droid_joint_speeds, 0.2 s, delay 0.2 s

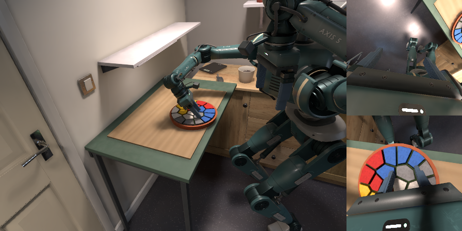R joints 87 23 -94 78 -62 100 -116, 416 -83 57, -54 7 -84, 13 99 0, 53. L joints 161 65 -116 113 133 -116 51, 284 306 347, 0 0 -100, 0 -100 0, 110. Torso joints 253. Base. Camera 539 776 626, 0 -83 -55, -99 6 -10

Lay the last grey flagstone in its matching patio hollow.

[0.14, 0.12, 0.14, 0.59, 0.19, -0.06, 0.51, 0.16, 0.00, 0.00, 0.00, 0.00, 0.00, 0.00, 0.00, 0.00, 0.000, 0.000, 0.000, 0.00]
